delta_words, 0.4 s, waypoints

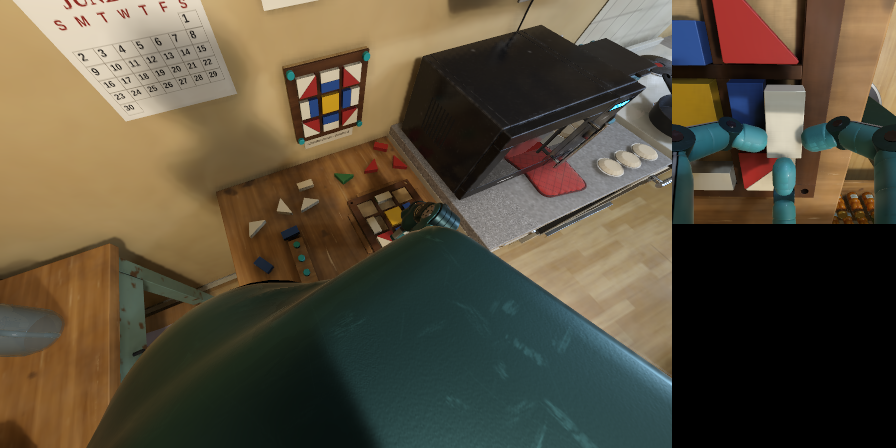R 225 698 316, -6 100 -2, -10 -3 -99, 24, tips 0 -24 137, 21 12 137, -11 6 132. Base. Head -46 62. Camera 742, 0 89 46, 100 0 0

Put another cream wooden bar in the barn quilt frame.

R left 1 down 10 away 2 tipaway 0 close 15t500507496i490493494m499501501 B500500500
